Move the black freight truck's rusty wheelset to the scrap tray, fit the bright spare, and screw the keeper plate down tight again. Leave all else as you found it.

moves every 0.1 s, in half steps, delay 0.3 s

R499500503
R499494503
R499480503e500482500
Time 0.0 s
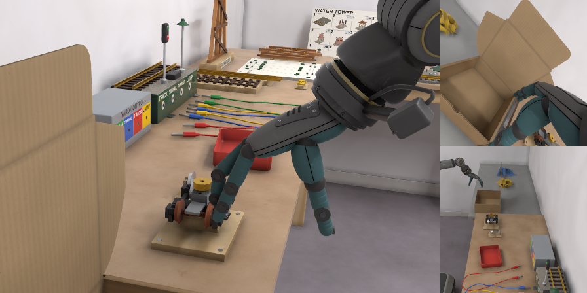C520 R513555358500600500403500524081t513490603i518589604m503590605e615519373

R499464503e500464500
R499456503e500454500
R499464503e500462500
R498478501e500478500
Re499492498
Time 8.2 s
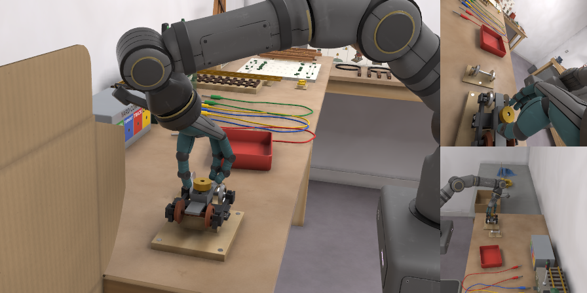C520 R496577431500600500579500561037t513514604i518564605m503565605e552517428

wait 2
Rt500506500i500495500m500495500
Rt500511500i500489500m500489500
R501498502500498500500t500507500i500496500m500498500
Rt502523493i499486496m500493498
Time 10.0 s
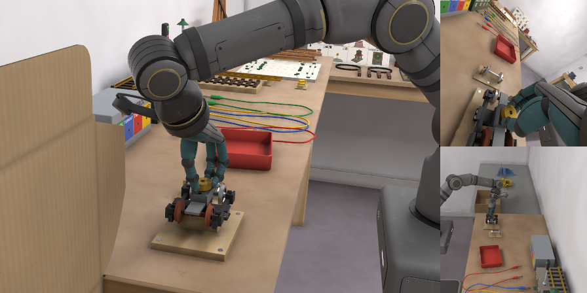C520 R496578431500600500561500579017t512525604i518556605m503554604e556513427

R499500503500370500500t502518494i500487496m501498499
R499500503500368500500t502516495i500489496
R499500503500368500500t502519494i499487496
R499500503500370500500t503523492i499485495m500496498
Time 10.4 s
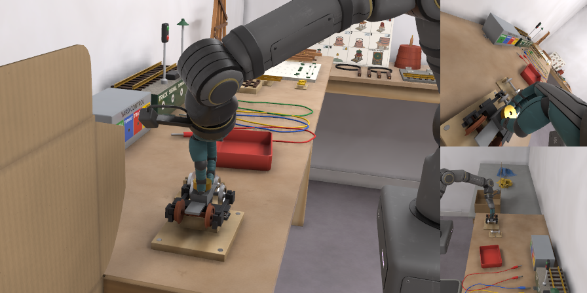C520 R496578431500600500507500600018t513524604i517556605m503554604e568502429

R499498503500376500500t503529488i499482493m500494497
R501500502498384501500t504532485i499479491m500492497
R501500502498400501500t504534484i499477490
R499498503498416501500i499476490
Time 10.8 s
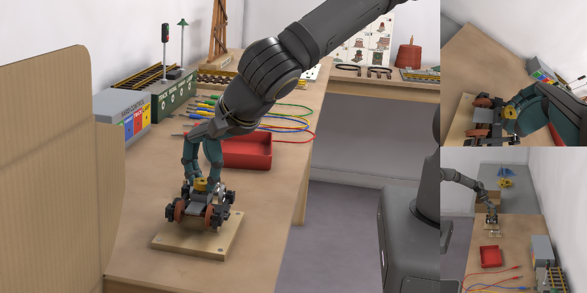C520 R496578432500600500427500568019t513523604i518556605m503554604e582494438

R499498503500430500500i501474489m501491496
R497500502500436500500t503532485
R497500499500436500500t505528488i494480492m501492497
R498500501500430500500t506525489i495482493m501493497e483504526
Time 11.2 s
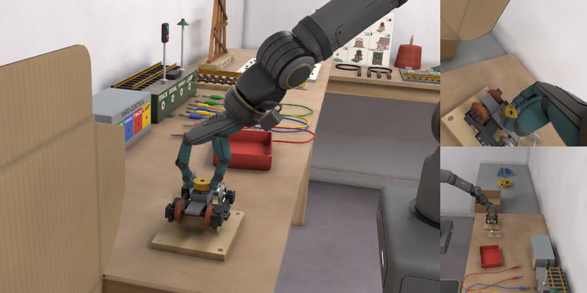C520 R497578432501600500401501512018t514525604i516557605m503554604e589491444

R498500501500426500500t505523491i497483494m501494498
R498498501498420501500t504522491i498483494
R497498499498402501500t502523491i499481493
R499498498498386501500t502524490i499480493e434526554
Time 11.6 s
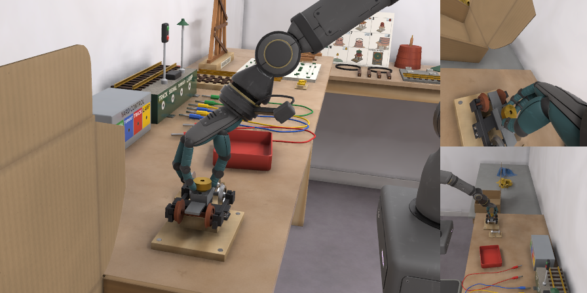C520 R497578432501600501404501473018t512525604i519556605m503554604e588492447

R499498498498374501500
R499498498498370501500
R500500500498368501500
R500500500500368500500t504524491i497482494
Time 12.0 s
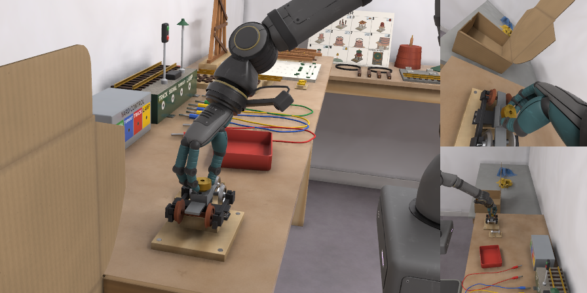C520 R496578432501600501432501427018t513524604i518556605m503554604e580494453

R500500500502368499500
R500500500502368499500
R501500502502368499500t503523492i499483494m500496498
R501500502502372499500t502522492
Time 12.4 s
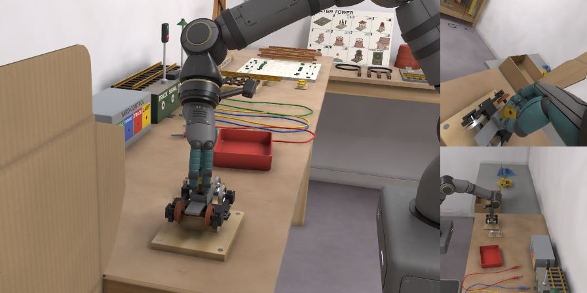C520 R496578432499600499503499400018t512524604i519556605m504554604e565504462

R501500502502392499500t502521492i499484494
R501500502502416499500t502521493
R501500502500450500500t502522492i499483494
Rt502526490i500480493m501494498
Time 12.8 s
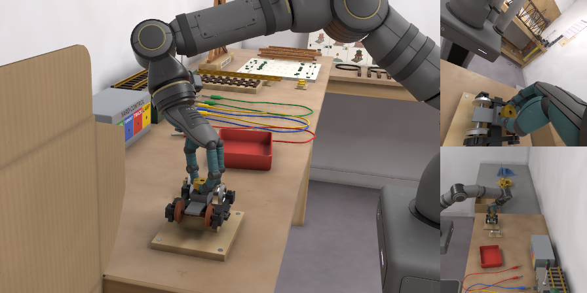C520 R496578431500600499567500425018t514524604i518556606m503554604e550517460

Rt502528488i500479492
Ri499478492m501493498
hold
Rt503521493i498484495m500495498
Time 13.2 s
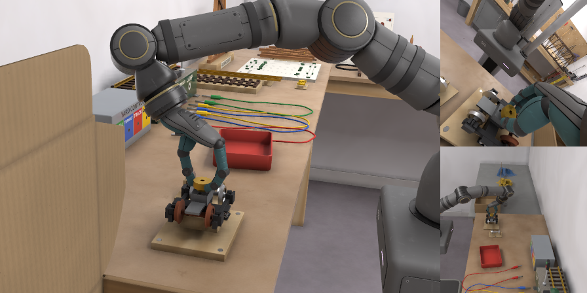C520 R496578431500600499593499464018t514524604i518556605m503554604e546523455

R501500502501502502500t501507498i500495498m500498499
R501500502501508502500t501500500i501501500m500501500
R501500502500526500500t500499500i501501500m500502500
R502500503500550500500t500499500i500502500m500502500
R502500503500582500500t500498500i500502500m500503500
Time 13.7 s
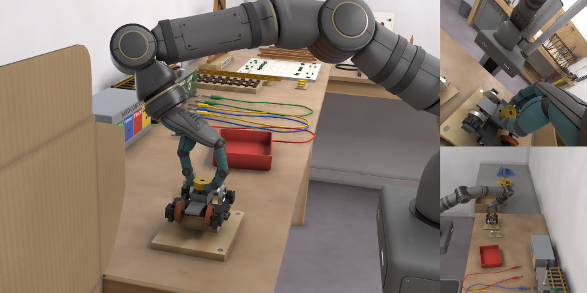C520 R496578431500600500594500465019t513524604i518556606m503554604e546523455

R502498503500610500500t501494500i500506500m500506500
R501496502500626500500t501491500i499507500m500508501
R501496502500632500500t501493500i499505500
R501498502498634501500t500497500
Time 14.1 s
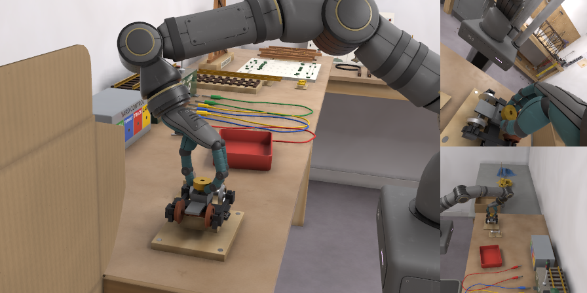C520 R496578431500600500581500442024t512521604i519559605m503557605e549519458

R499498503498634501500m500501500
R500498504498634501500
R499498503500634500500
R502500503500634500500
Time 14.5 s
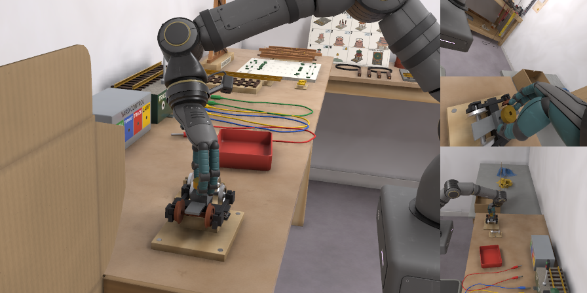C520 R496578431500600501518501402038t513514604i518565606m503564605e562506463

R501500502500630500500
R502500503501610502500
R499500503501588502500
R498498501499574503500
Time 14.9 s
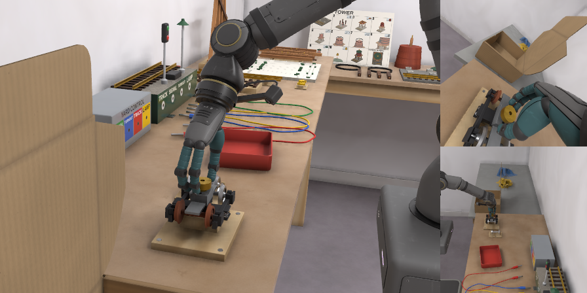C520 R496578432500600500449501414038t513514604i518565606m503565605e578495456

R499498498498568501500
R499498498498566501500
R499498498498564501500
R498498501500562500500
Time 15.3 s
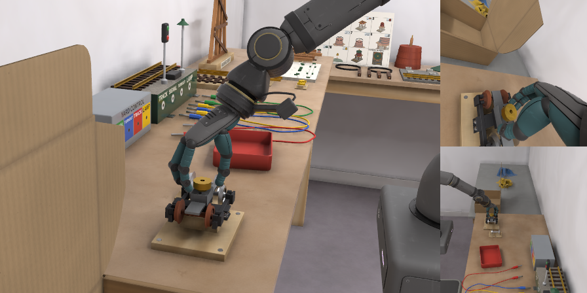C520 R496578432501600501406501467038t513514604i518565606m503565605e587492449

R499498503500564500500
R498498504500580500500e486506476
R497498502501604502500
R496498500502624503500
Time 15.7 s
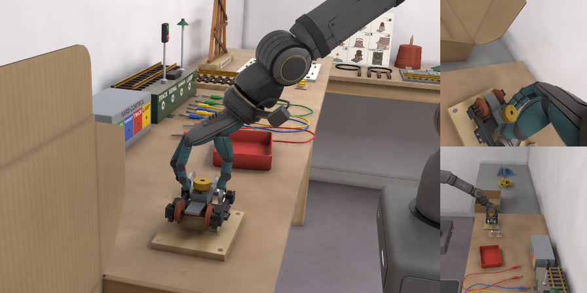C520 R497578431501600500400501504038t513514604i518565606m503565605e589491445

R497498502502632503500
R499498503501634502500
R501498502500634500500
R500500500502634499500
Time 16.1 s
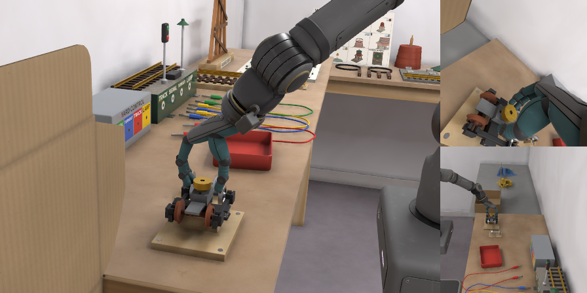C520 R496578431501600499418501557038t513514604i518565606m503565605e584493441

R500500500502634499500
R500502500502634499500
R501500502500632500500
R501500502499616498500
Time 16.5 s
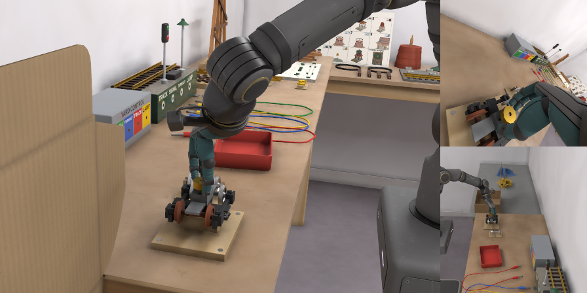C520 R496578432499600499485500599038t513514604i518565606m503565605e570500433

R499498503499594498500
R499498503499560498500
R499498503500530500500
hold
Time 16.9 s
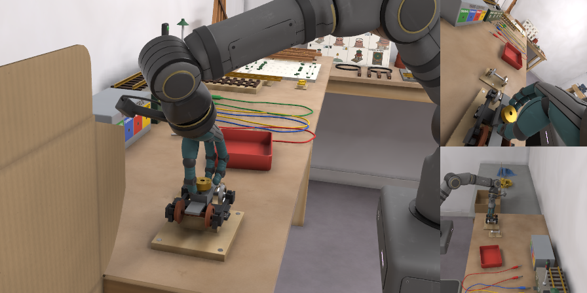C520 R496578431500600500559500581038t513514604i518565606m503565605e556512429

hold
R501500502
Rt500501500i500498500m500499500
Rt500507500i500493500m500493500
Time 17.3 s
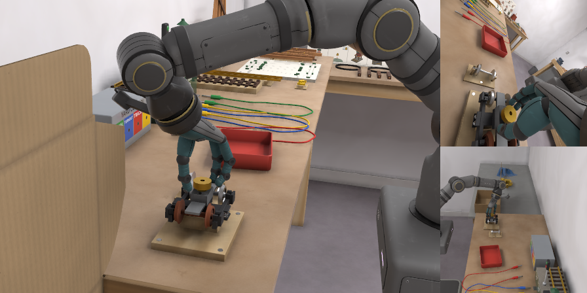C520 R496578431500600500578500562038t513514604i518565606m503565605e552517429

Rm500494500
Rt501517497i499489498m500494499
Rt500501500i500497500m500498500
Rt500499500i500498500m500497500
R501498502500498500500t502520494i499485496m500493498
R501498502500496500500t505539480i499472488m501486494
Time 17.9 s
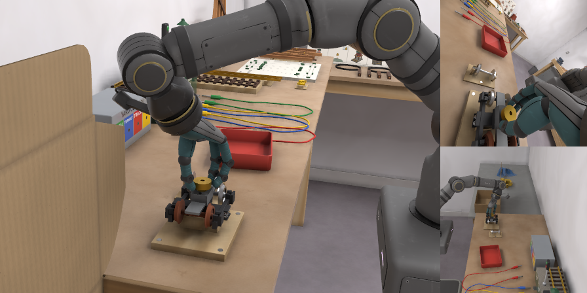C520 R496578431500600500578500562027t513520604i518559606m503559605e552517429

R499498503500492500500t507546470i499467482m501484492
R499498503500478500500t506542473i500468483m501487493
R500498504500458500500t505540476i500469484m500486494
R500498504500426500500t504537480i499472487m500488495
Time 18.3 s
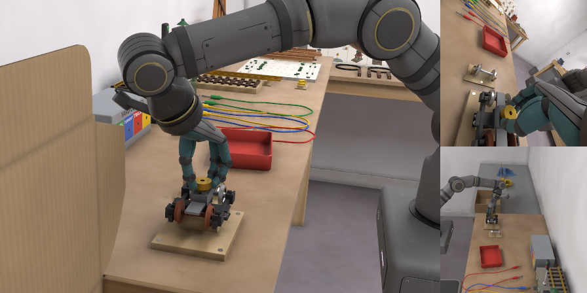C520 R496578431500600500577500563018t514524604i517556605m504554604e552517429

R502498503500398500500t503532485i500476490m500490497
R502498503500378500500t503526489i499480493m501493498
R501498502500370500500t503519494i500485496m500495499
R501498502500366500500t501515495i504488497m501497499
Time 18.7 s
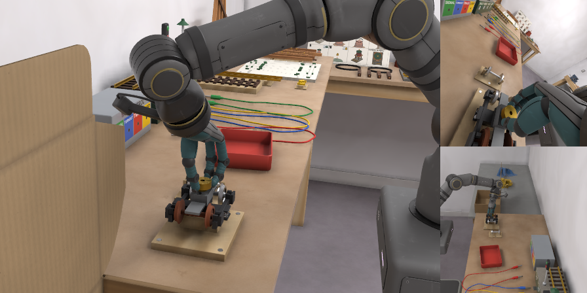C520 R496578431500600500556500583018t512524604i518556605m503554604e556513429

R499498503500366500500t501511497i502491498m500499500
R499500503500366500500t501508498i500494498m501500500
R501500502500368500500
R501500502500372500500t502513496i499491497m500498499
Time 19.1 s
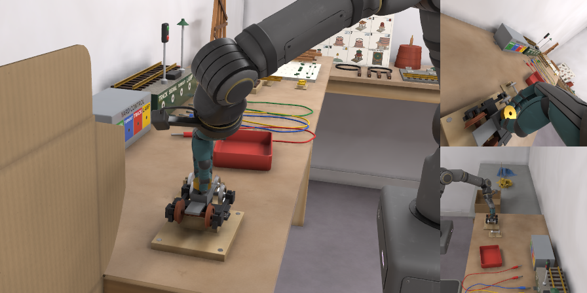C520 R496578431500600500481500598019t512523604i518556606m503554605e569501431

R501500502500378500500t502520494i499487496m500496499
R501500502499390498500t502526491i499482494m500493498
R501500502498408501500t503528488i499479492m500492497
R498500501498424501500t502526489
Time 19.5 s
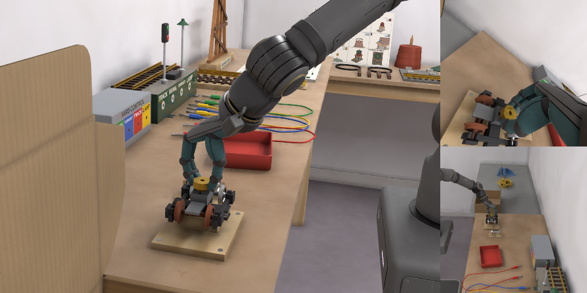C520 R496578432500600500417500556020t513523604i518556605m504554605e583493440

R498500501498434501500t502524490i500480493m500493497
R499500503500436500500t501522492i501481494m501494498
R499500503500436500500t501520492i501482494
R498500501499432498500t500517494i501484495m501496498e480504529
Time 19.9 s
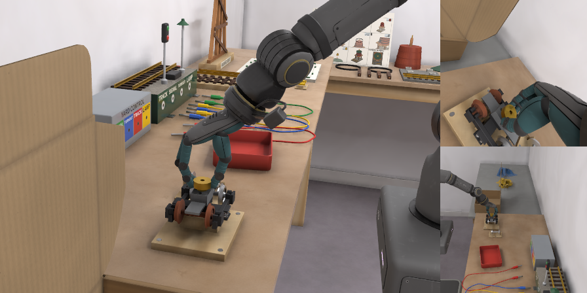C520 R497578432500600500400500504018t513525604i516557605m503554605e589491444

R498500501497430499500t500514495i500486496
R498498501497420499500t500512496i500487496m500497498
R497498499497398499500m500497499
R497498499497380499500t501516495i499484495m500495499
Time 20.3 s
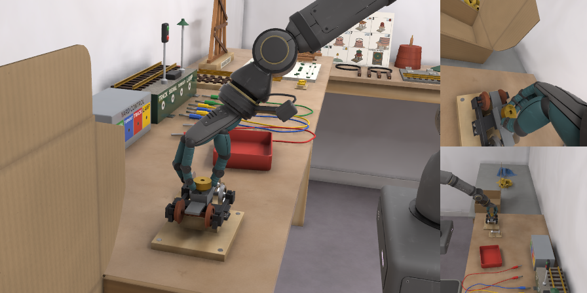C520 R496578432500600502406501466018t513525604i518557606m503555605e588492447

R497498499496370498500t502522492i498481493m500493498
R500498500496366498500t503524491i498480493
R500498500497366499500t504525490m501493497
R501498502497368499500t504524491m501494498
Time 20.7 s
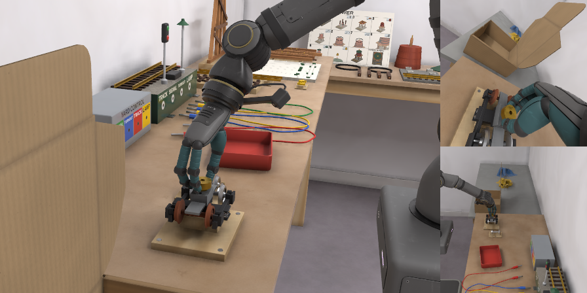C520 R496578432500600501443501418019t512524604i519556605m503554605e580494454

R499498503500368500500i500482494
R501500502500368500500t503522492i500483494m500495498
R501500502500368500500t503520493i500485495m500496498
R501500502502378499500t502517495i499486496m500496499
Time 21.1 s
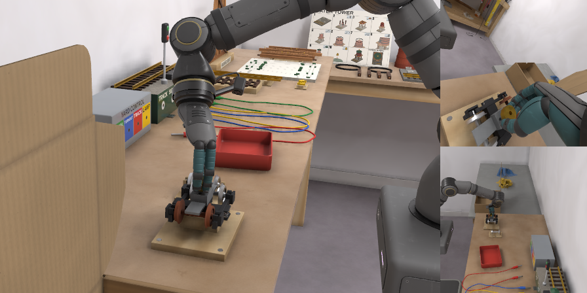C520 R496578432500600500520500402018t512524604i517556605m503554605e564505462

R501498502502400499500t503516495i499487496m501497499
R501498502502430499500t503515496i498488497
R501498502500462500500t503514496
R501498502500484500500m500497499
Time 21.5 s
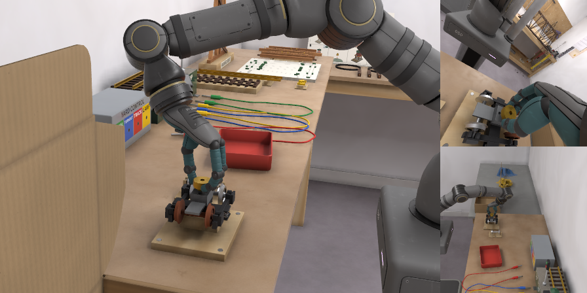C520 R496578431499600500578500437018t512524604i519556605m503554605e550518459

Rt502511497i500489497m500498499
Rt502513496i500488496
Rt502514496m500497499
R500500504500502500500t501508498i499493498m500498499
